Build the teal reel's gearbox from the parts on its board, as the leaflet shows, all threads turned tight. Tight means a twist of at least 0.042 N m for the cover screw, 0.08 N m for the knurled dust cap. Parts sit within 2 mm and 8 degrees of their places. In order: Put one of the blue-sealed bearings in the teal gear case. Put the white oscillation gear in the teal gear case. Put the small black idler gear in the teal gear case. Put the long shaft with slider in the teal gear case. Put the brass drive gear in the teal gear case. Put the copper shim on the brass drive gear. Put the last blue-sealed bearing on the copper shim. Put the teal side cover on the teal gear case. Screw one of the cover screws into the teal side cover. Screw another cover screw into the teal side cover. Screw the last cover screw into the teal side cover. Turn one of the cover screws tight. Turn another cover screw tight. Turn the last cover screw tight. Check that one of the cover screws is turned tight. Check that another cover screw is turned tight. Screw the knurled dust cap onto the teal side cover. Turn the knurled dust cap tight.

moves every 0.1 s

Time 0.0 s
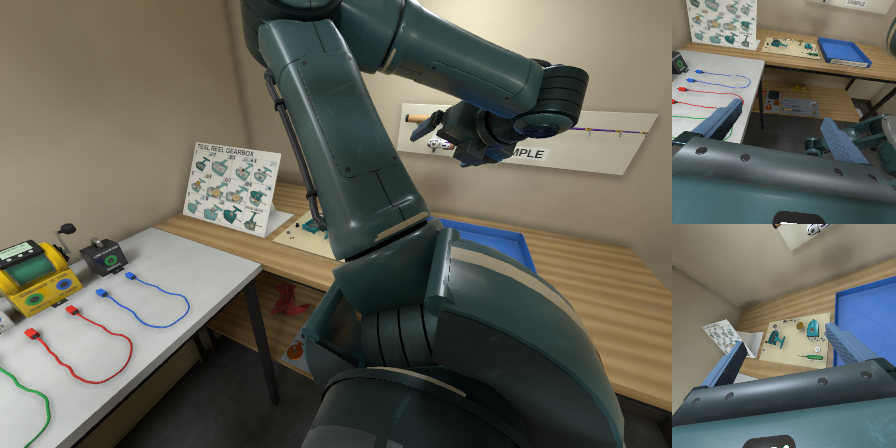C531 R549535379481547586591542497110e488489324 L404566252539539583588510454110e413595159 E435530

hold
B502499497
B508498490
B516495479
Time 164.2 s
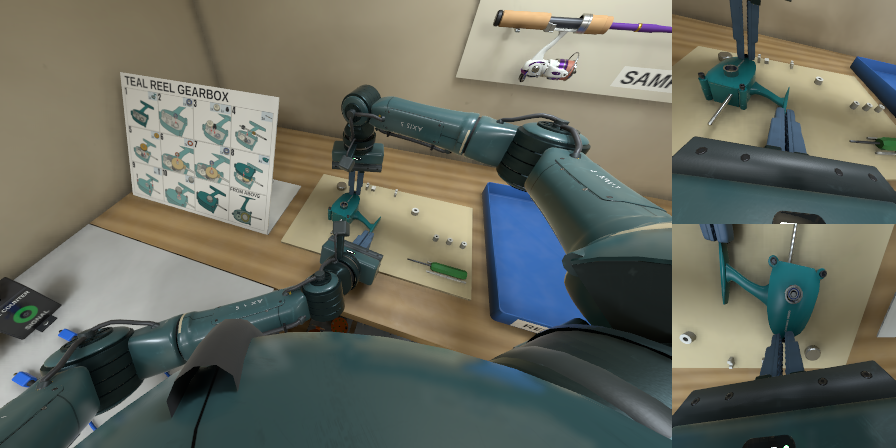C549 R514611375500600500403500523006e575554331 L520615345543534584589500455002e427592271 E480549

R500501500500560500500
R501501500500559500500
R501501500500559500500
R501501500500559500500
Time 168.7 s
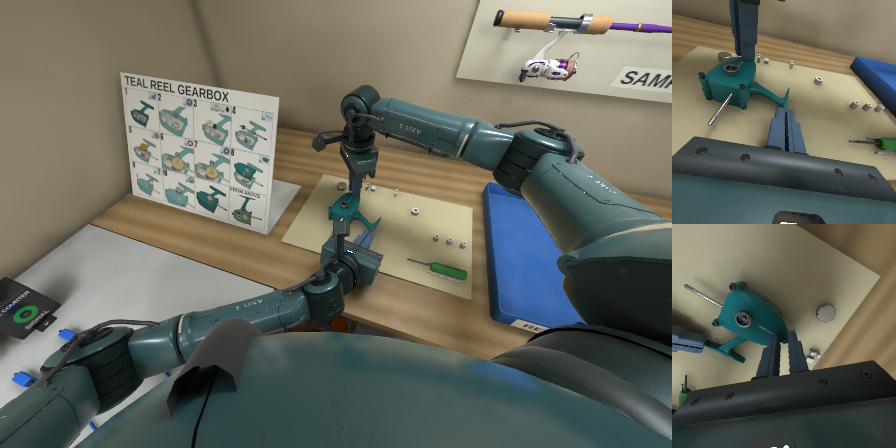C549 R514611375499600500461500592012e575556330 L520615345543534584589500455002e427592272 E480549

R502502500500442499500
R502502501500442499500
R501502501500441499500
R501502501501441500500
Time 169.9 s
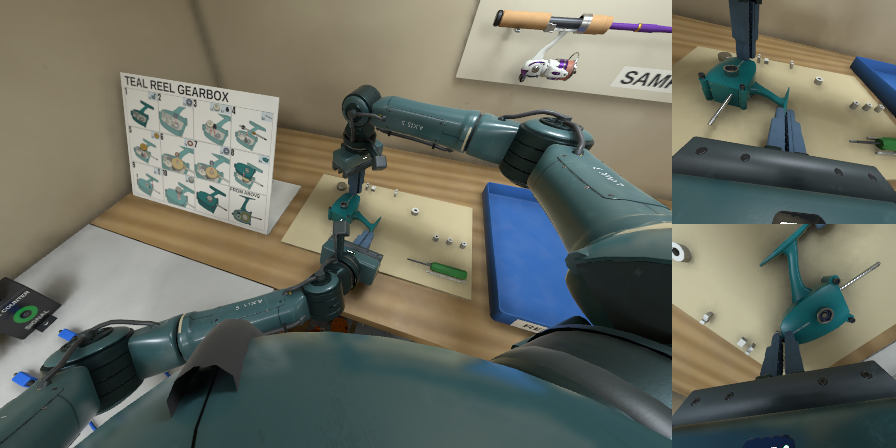C549 R514611375500600500420500440005e575553331 L520615345543534584589500455002e427592271 E480549

hold
R500502499500524500500
R500502499500548500500
R500502499500558500500
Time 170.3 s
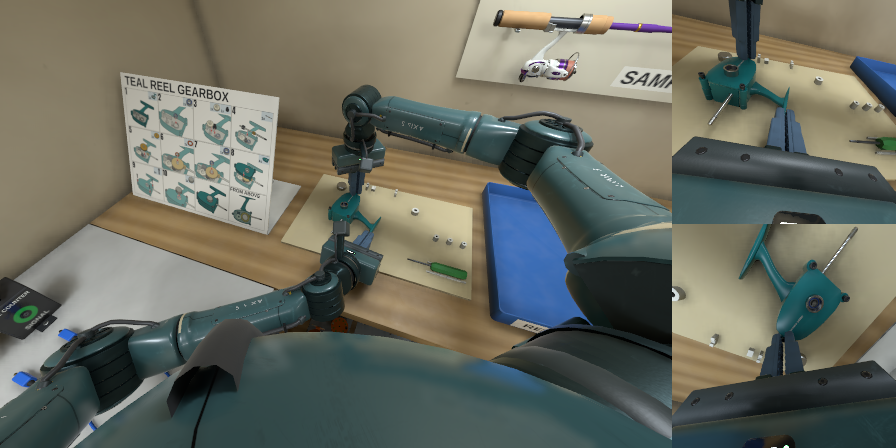C549 R514611375500600500402500479005e576553331 L520615345543534584589500455002e427592272 E480549

R500502500500559500500
R500502500500560500500
R500502500500560500500
R500502500500559500500
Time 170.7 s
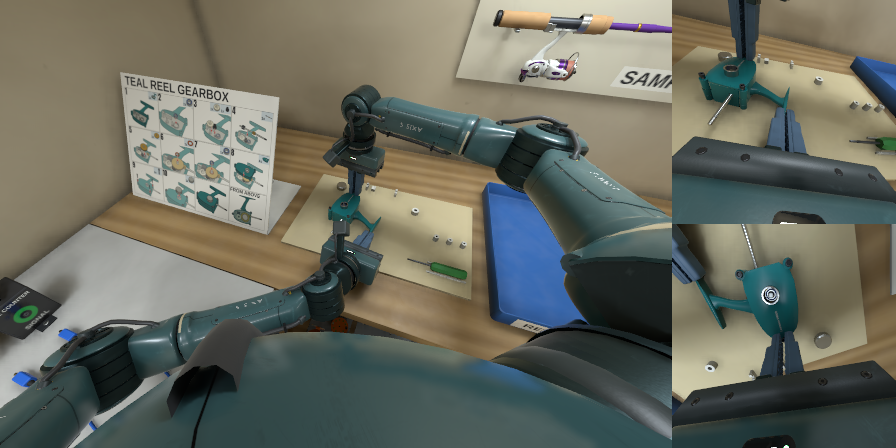C548 R514611375500600500414500552005e575555331 L520615345543534584589500455002e427592272 E480549

R500502499500559500500
R500502499500560500500
R500502499500560500500
R500502499500560500500
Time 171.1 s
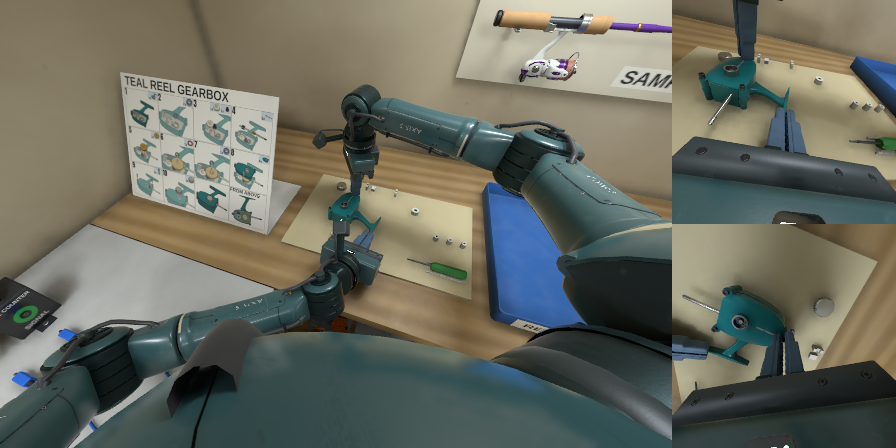C549 R514611375500600500494500600005e575557330 L520615345543534584589500455002e427592272 E480549

R500502499500556500500
R500502499500536500500
hold
hold
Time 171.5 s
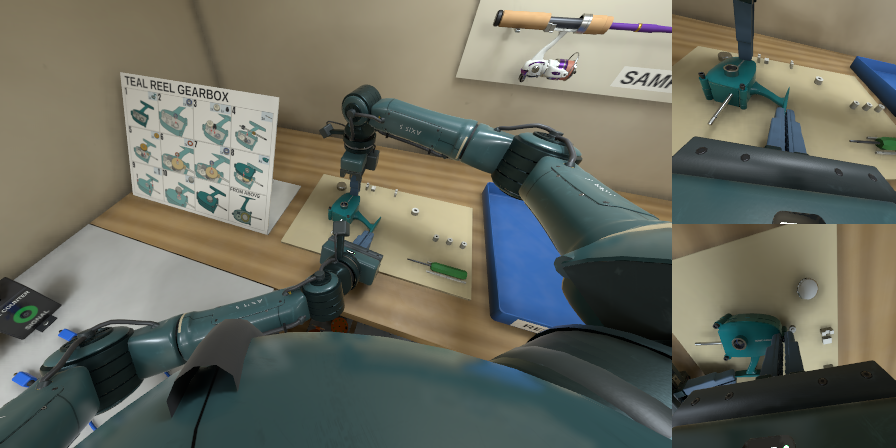C549 R514611375500600500535500594005e575558330 L520615345543534584589500455002e427592272 E480549

hold
R500502499500512500500
R500502499500523500500
R500502499500527500500
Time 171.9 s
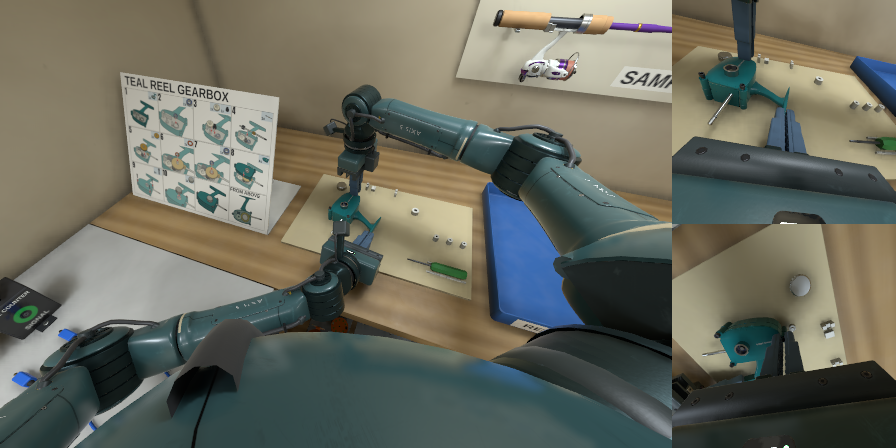C549 R514611375500600500549500587005e575558330 L520615345543534584589500455002e427592272 E480549

R500502499500525500500
R500502499500520500500
R500502499500514500500
R499502499500510500500
